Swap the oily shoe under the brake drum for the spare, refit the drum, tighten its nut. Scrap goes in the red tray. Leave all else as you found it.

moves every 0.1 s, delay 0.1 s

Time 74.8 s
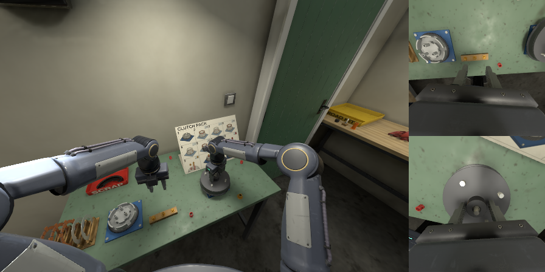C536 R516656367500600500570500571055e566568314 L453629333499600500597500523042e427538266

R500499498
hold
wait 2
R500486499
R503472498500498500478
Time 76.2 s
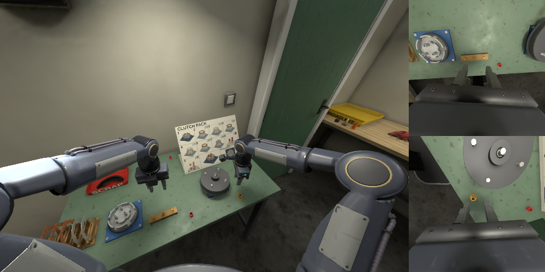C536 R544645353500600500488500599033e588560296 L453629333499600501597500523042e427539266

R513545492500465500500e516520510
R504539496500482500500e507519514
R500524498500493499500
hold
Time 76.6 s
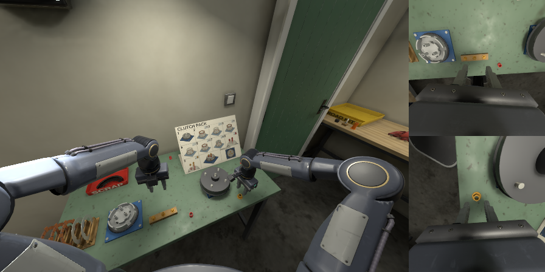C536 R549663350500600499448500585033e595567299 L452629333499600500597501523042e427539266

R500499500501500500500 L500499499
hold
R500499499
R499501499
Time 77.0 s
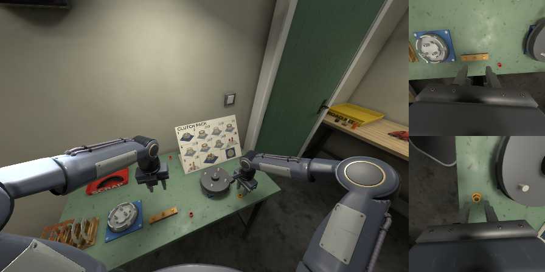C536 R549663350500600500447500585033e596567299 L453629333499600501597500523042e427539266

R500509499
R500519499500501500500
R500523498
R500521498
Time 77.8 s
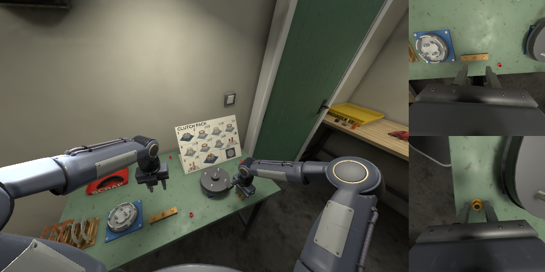C536 R549673350500600500448500586033e595572303 L453629333499600501597500523042e427539266

R500499500500500500466
hold
hold
hold
hold
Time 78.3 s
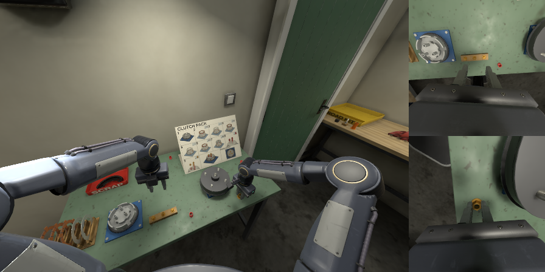C536 R549673350500600500448500586018e595572303 L453629333499600501597500523042e427539266

hold
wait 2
R500485499500498500500
R500470499500495500500
R500455499500487500500
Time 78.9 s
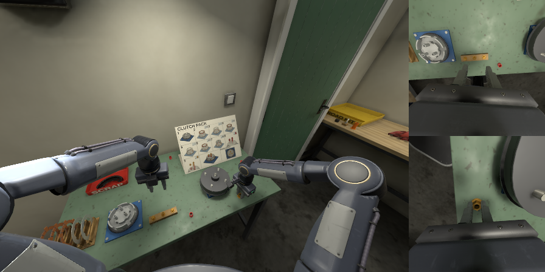C536 R549670350500600500447500585018e595571302 L453629333499600500597501523042e427539266

R499449499500478500500
R495446501500471500500e503489486
R489448505500469500500
R476462512500469500500
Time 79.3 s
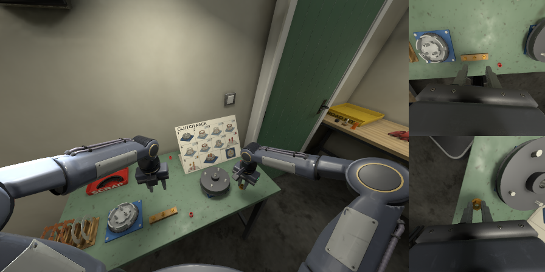C536 R548649351500600500422500563018e596564295 L453629333499600501597500523042e427539266

R462475519500469500500
R453489523500468500500
R452496524500469500500
R453500523500471500500
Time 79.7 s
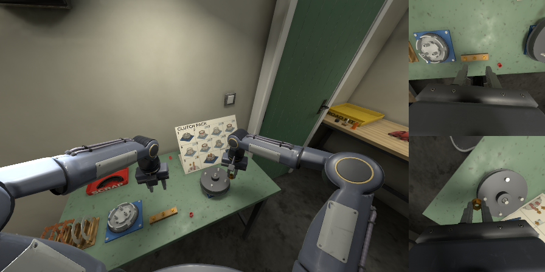C536 R530640360500600500402500519018e587569307 L453629333499600501597501523042e427539266

R454502522501474500500
R469508515501483500500
R483513508501491500500
R496510502
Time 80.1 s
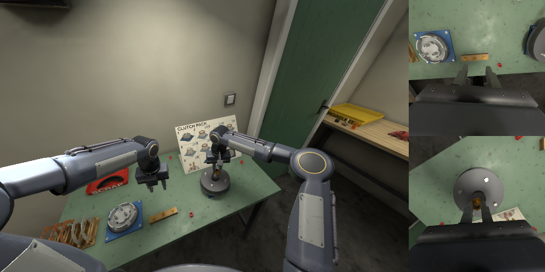C536 R517642367500600500400500492018e577575315 L453629333499600501597500523042e427539266

R499504500
hold
hold
R500501499
R501502498
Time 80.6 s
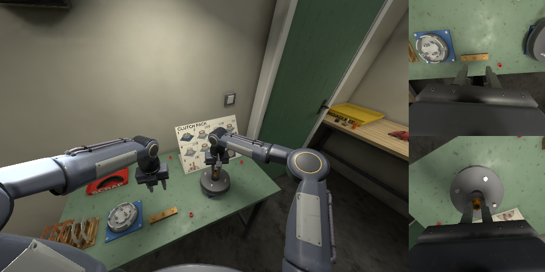C536 R516644367500600500400500491018e575576316 L453629333499600501597500523042e427539266

R501504498
R501505499
R500507499
R500506499e502507504
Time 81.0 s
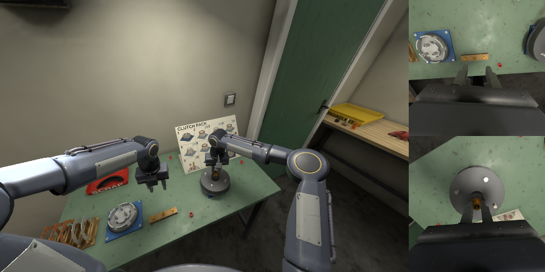C536 R516647367500600500400500492018e575577317 L453629333499600501597500523042e427539266

R500504499e502506503
hold
hold
R501502499500524500500
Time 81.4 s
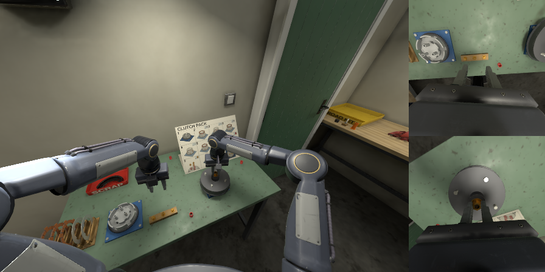C536 R516648367500600500400500492018e576578318 L453630333499600501597500523042e427539266

R501502499500547500500
R501502499500559500500
R501501499500561500500
R501501499500561500500e493491496
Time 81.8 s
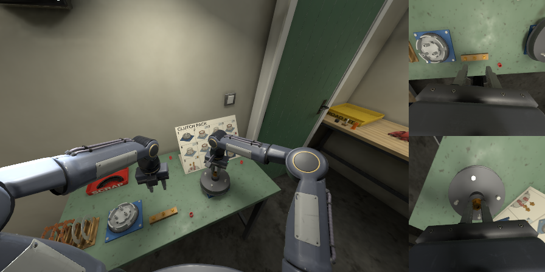C536 R516648367500600500414500551018e574575316 L453630333499600501597500523042e427539266

R501501499500561500500
R501501499500560500500
R501501499500561500500
R501501499500560500500e492491496
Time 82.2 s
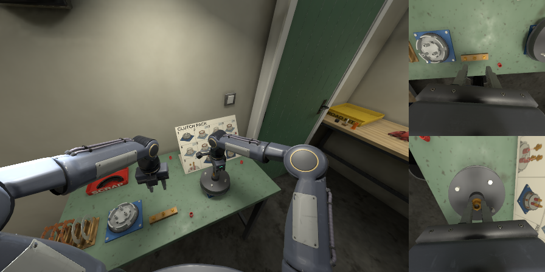C536 R516648367500600500482500598018e571570314 L453629333499600500597500523042e427539266

R501501499500560500500
R501501499500561500500
R501501499500561500500
R501501499500561500500
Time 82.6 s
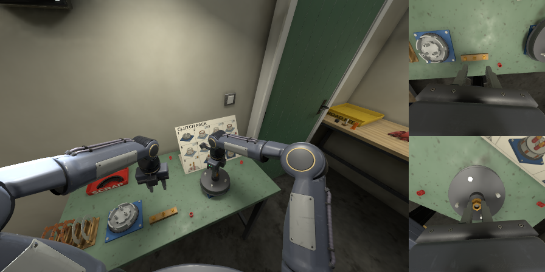C536 R516648367500600500562500578018e567566312 L453630333499600501597500523042e427539266

R501501499500560500500e489493496
R501501499500560500500
R501501499500561500500
R501501499500560500500
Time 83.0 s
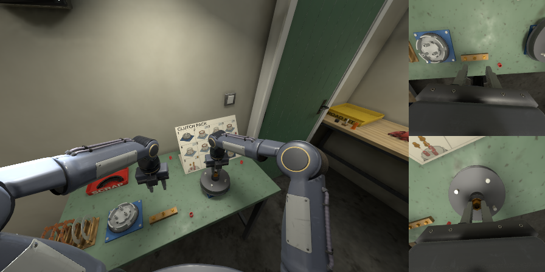C536 R516648367500600500600500505018e562563310 L453630333499600500597500523042e427539266

R501501499500560500500
R501501499500560500500e488495496
R501501499500561500500
R501500499500561500500
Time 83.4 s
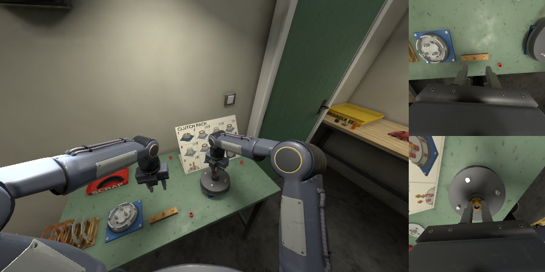C536 R516648367500600500570500429018e557559307 L453630333499600500597500523042e427538266

R501500499500561500500
R501500499500560500500
R501500499500556500511
R501500499500537500500
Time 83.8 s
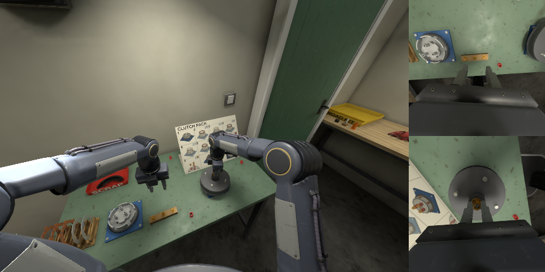C536 R516648367500600500483500401018e549556304 L453629333499600501597500523042e427539266

R501500499500514500500
hold
R500499498500500500500
hold
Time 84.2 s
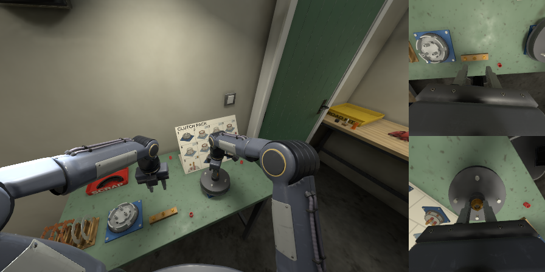C536 R516648367500600500471500404029e548556304 L453629333499600500597500523042e427539266

R500499499
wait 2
R501500499500476500500e509504505
R501500499500451500500
R501499499500439500500
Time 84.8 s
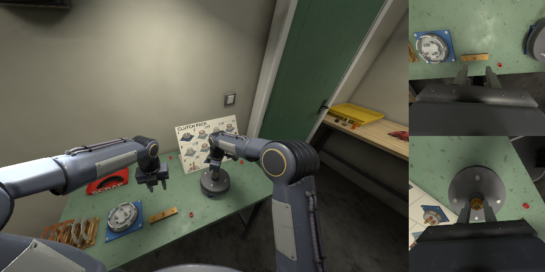C536 R516648367500600500492500400029e551557305 L453629333499600501597500523042e427539266

R500499499500439500500
R500499499500438500500
R500499499500438500500
R500499499500439500500e517509508
